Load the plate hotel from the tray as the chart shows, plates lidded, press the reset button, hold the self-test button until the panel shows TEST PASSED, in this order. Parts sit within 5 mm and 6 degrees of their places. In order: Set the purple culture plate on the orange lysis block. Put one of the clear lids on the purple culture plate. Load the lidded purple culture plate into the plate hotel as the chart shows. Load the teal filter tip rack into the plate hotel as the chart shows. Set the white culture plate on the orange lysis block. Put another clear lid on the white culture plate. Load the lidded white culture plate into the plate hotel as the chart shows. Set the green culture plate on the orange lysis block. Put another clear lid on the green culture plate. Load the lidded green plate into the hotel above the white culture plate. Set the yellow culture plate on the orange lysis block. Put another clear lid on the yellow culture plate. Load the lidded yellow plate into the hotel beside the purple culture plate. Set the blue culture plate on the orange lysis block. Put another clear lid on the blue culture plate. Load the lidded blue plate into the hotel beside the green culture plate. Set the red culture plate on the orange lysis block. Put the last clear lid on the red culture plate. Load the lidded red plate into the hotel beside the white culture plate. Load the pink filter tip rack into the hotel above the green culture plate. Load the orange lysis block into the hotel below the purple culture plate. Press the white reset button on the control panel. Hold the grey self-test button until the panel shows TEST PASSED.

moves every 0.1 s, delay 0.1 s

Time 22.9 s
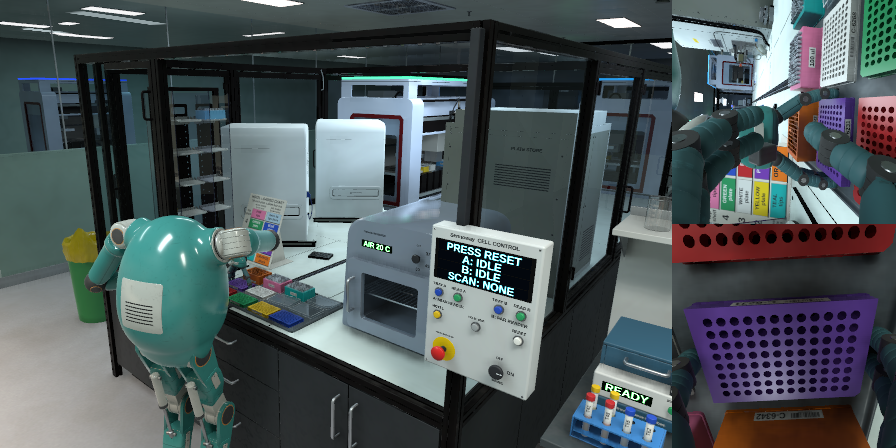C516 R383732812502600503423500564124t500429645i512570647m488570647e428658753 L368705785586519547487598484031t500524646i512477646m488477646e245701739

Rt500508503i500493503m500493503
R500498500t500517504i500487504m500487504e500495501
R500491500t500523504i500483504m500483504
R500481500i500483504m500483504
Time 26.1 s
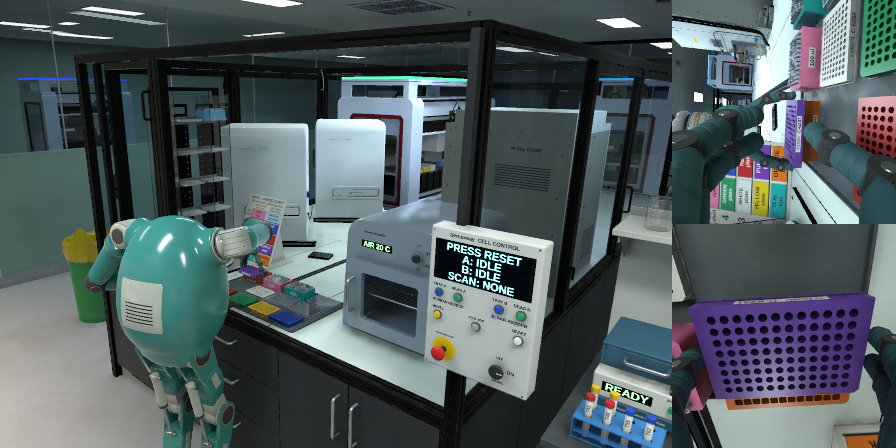C516 R395719827502600503424500565126t500428646i512572647m488572647e421650756 L368705785586519547487598484031t500524646i512477646m488477646e245701739

R514483487i500505497m500505497e531489495
R526491478499500501500e544492488
R535497470498500501500i500502499m500502499e552498481
R539501465498500501500e554501475
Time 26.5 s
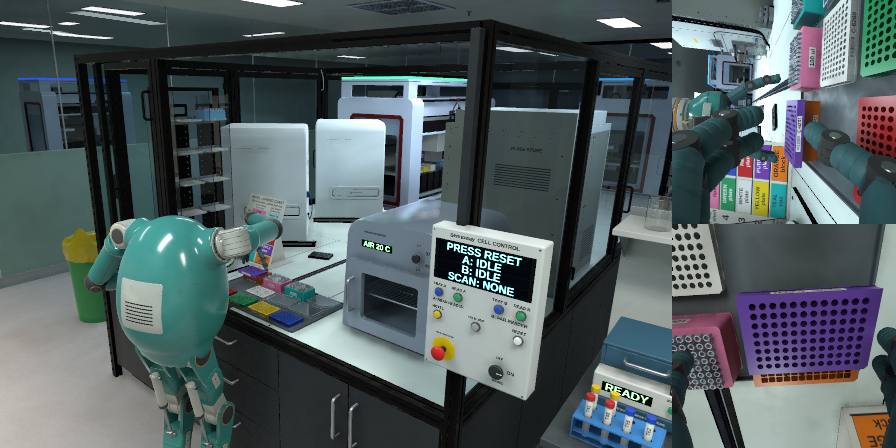C516 R402712822502600503424499565126t500420643i512578644m488578644e434646753 L368705785586519547487598484031t500524646i512477646m488477646e245701739

R538501461
R533500458
R529501454
R525502451500499499500
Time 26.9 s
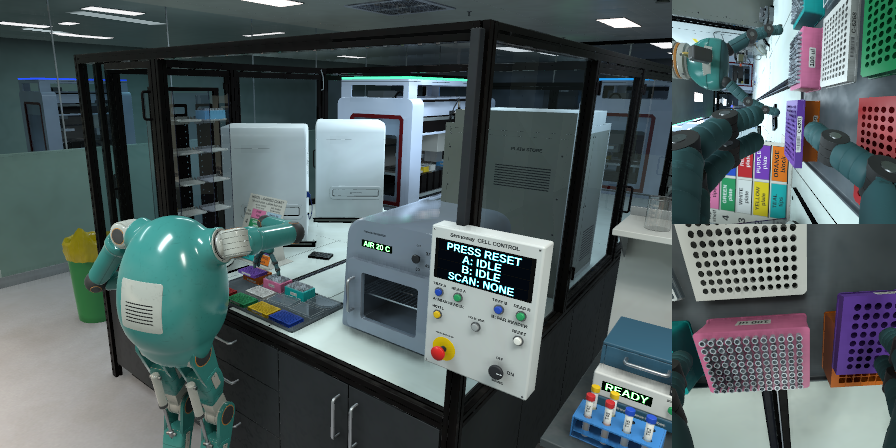C516 R418712805501600502424499565126t500420642i512579644m488579644e458646741 L368705785586519546487598484031t500524646i512477646m488477646e245701739

R522503451501499499500
R522503450501500499500
R522502450501500499500e529491458
R520502452501499499500
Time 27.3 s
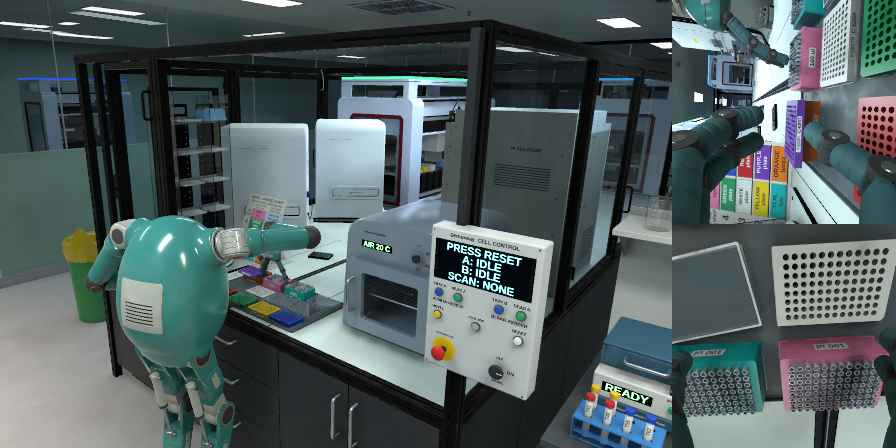C516 R430713780503600504424499565126t500420642i512579644m488579644e478644718 L368705785586519546487598484031t500524646i512477646m488477646e245701739

R518502457500499499500
R514502467500500499500
R510501479500500499500
R505500490
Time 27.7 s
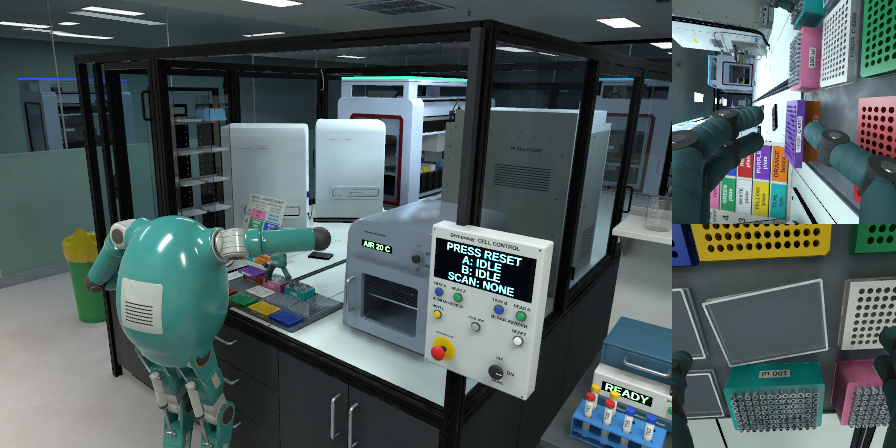C516 R437714764504600506423499564126t500420642i512579644m488579644e484641706 L368705785586519546487598484031t500524646i512477646m488477646e245701739

hold
hold
hold
R501505501499498501500t500504502i500496502m500496502
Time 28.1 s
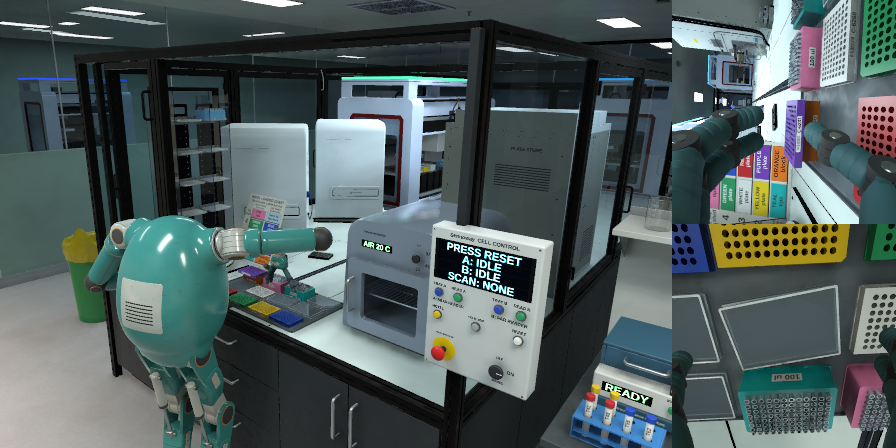C516 R439714762504600506423500564126t500420642i512579644m488579644e485640703 L368705785586519547487598484031t500524646i512477646m488477646e245701739

R502510502498496501500
R503516504497494502500t500504502
R504519505496492503500t500504502i500501500m500501500
R504522505496493502500t500511504i500495502m500495502
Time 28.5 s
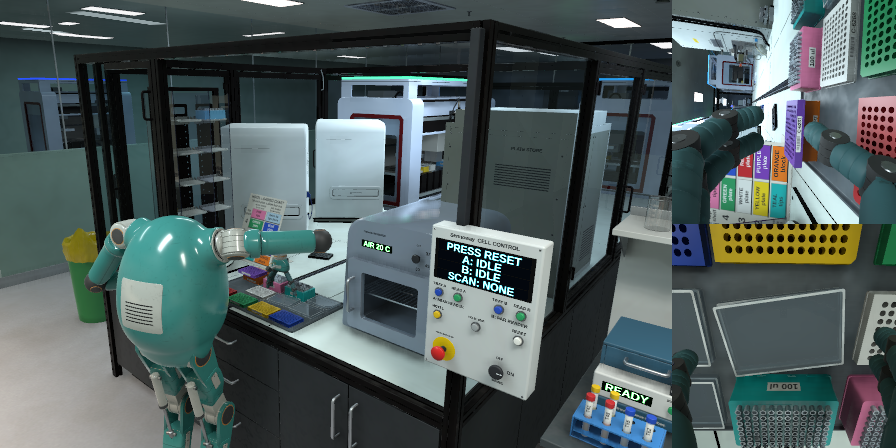C516 R440719763502600502419500558126t500424644i512575645m488575645e484643704 L368705785586519547487598484031t500524646i512477646m488477646e245701739

R503522504497494502500t500500501i500499501m500499501
R502518502498496501500
R500513500t500495498
R500511500
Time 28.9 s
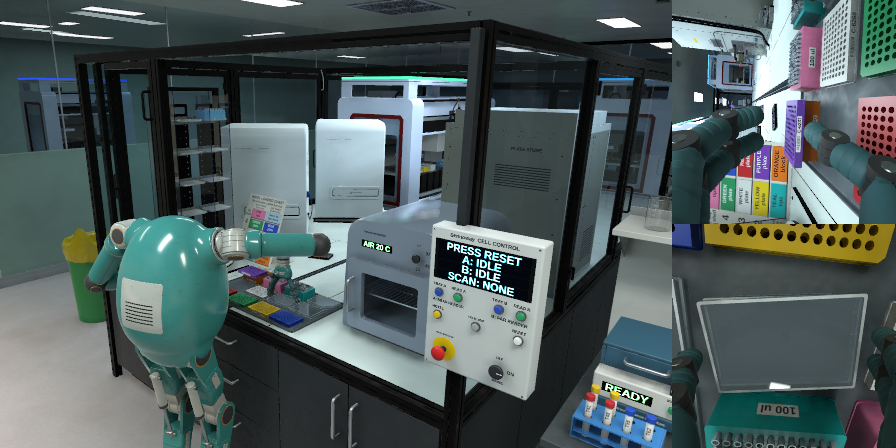C516 R441728764499600498414500552126t500425646i512575646m488575646e483648706 L368705785586519547487598484031t500524646i512477646m488477646e245701739

R500509500
hold
R500501500
hold
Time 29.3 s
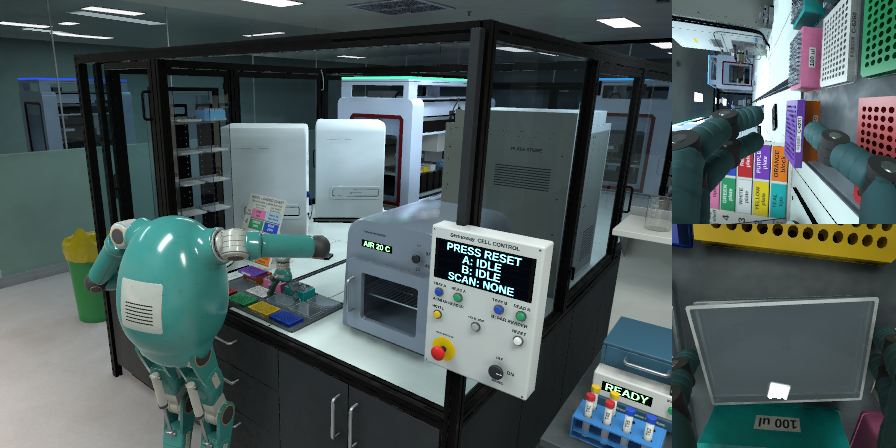C516 R440731764499600498414500552126t500424645i512575646m488575646e483650707 L368705785586519547487598484031t500524646i512477646m488477646e245701739

hold
Rt500506500i500495500m500495500 L503503505
R501500501 L507506511
Rt500506500i500495500m500495500 L512509519499500501500
Rt500504502i500497501m500497501 L516513526
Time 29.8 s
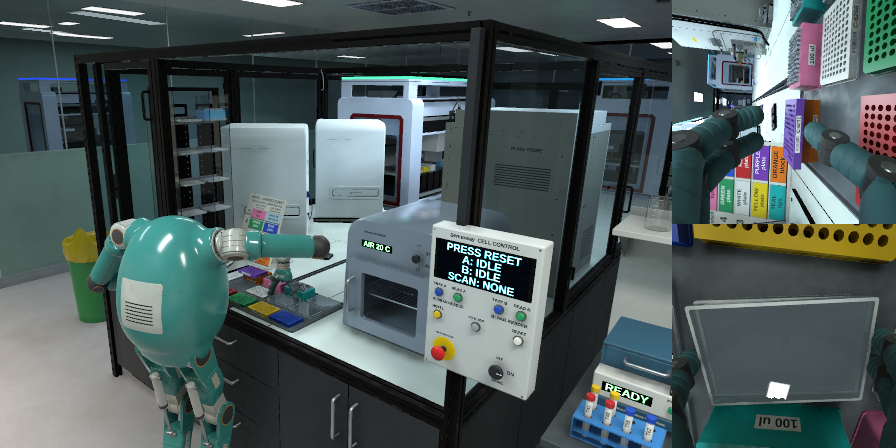C516 R441731764499600498414500552126t500428645i512572646m488571646e483650707 L370707788586520546486598484031t500524646i512477646m488477646e247702741

R500499501t500512505i500491504m500491504 L519516532498500501500
R500498501t500521506i500484505m500484505 L520517534498499502500
R500491500t500523505i500482505m500482505 L519516532
R500483499 L517515528499500501500
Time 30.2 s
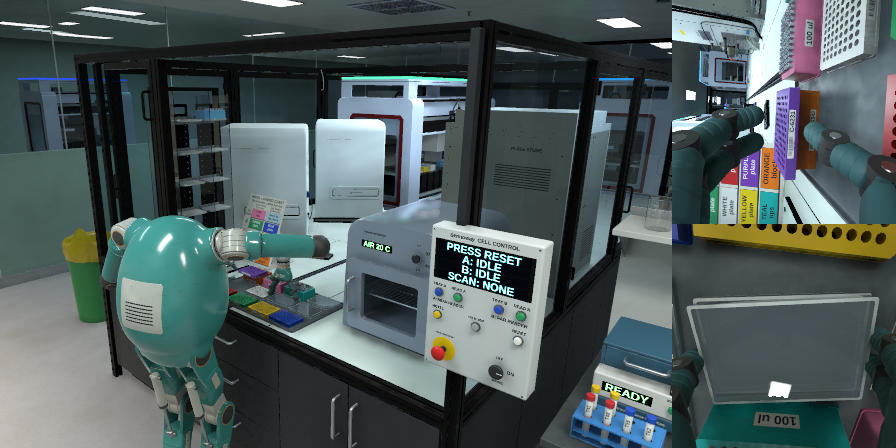C516 R441730765499600498414500552124t500429646i512571647m488570647e482650707 L379714802586522547484597482031t500524646i512477646m488477646e256703752

R500472499 L513511521499500501500
R498466501e502479499 L508507514
R494470509500501500500 L504503507
R489479520500502500500
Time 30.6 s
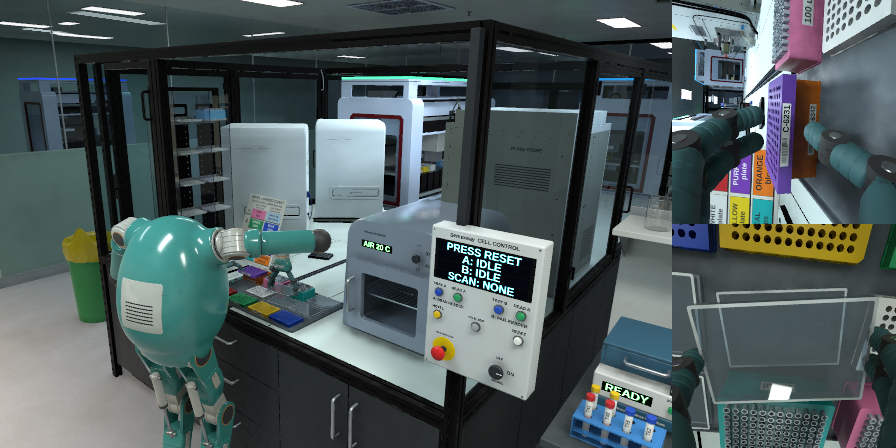C516 R440717765499600499415500552124t500430646i512570647m488570647e483643706 L384718810585523546484597481031t500524646i512477646m488477646e263703758

R483490532500504500500 L499501500499500501500
R479495542500505500500
R477498546500505500500
R476498546501505500500
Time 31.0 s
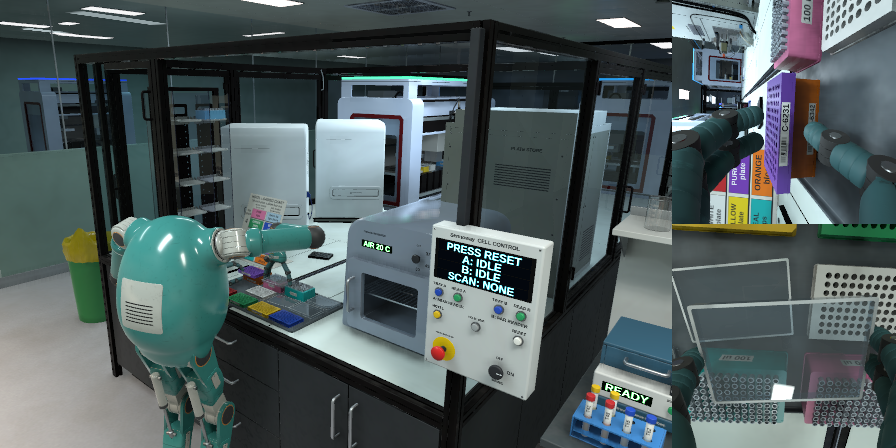C516 R432713780499600498418500557124t500430646i512570647m488570647e477643719 L384719810585525546483597480031t500524646i512477646m488477646e263702759

R476498546502505500500
R477498546502504499500
R474499545502504499500
R470500543502504500500
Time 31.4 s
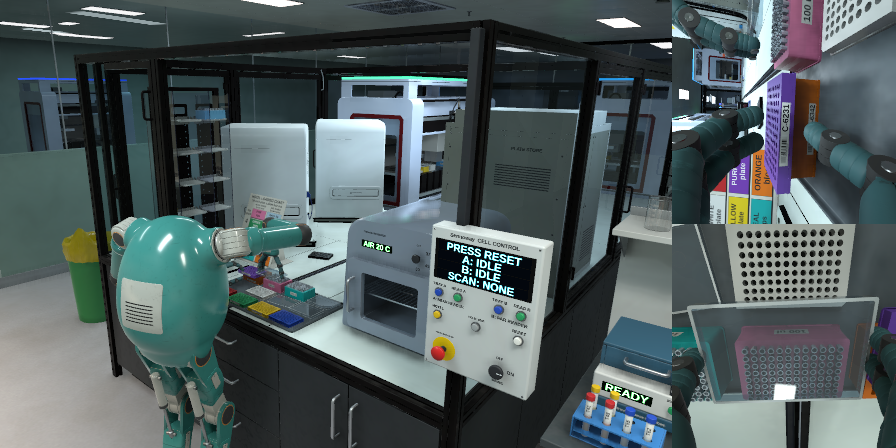C516 R421712801500600500422500563124t500430646i512570647m488570647e463646736 L384718810585525546483597480031t500524646i512477646m488477646e263702759

R467501538503502500500e460499528
R464502535505501499500e460499525
R463502532505500499500e459501521
R466503527505500499500e462502517
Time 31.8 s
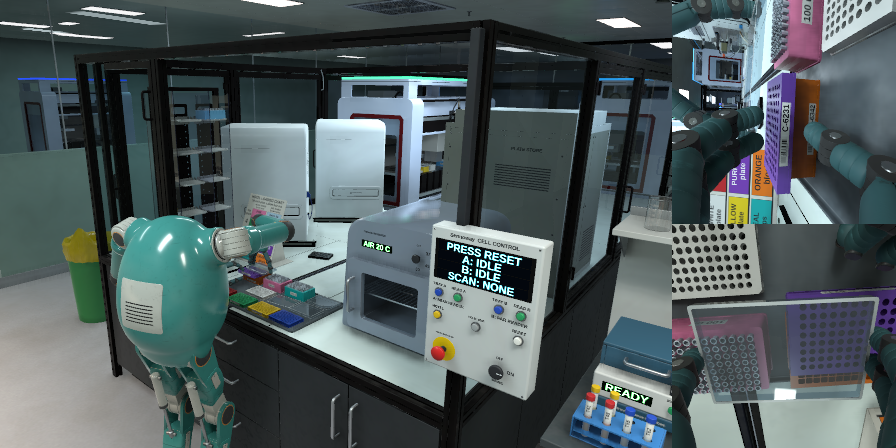C516 R406713817500600504424498565124t500430646i512570647m488570647e445646749 L384719810585525546483597480031t500524646i512477646m488477646e263702759

R473501521
R483502513502500500500
R492501507
hold
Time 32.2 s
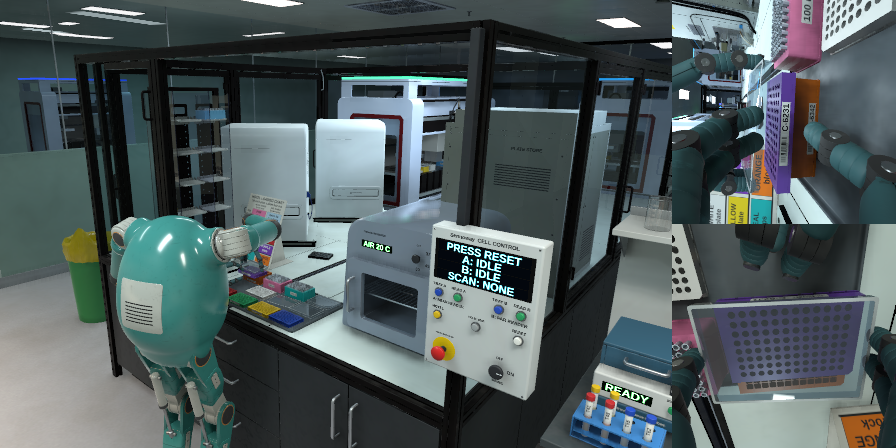C516 R396714826501600508424496565124t500430646i512570647m488570647e430647755 L384718810585525546483597480031t500524646i512477646m488477646e263702759

R501500500501500500500
hold
hold
hold
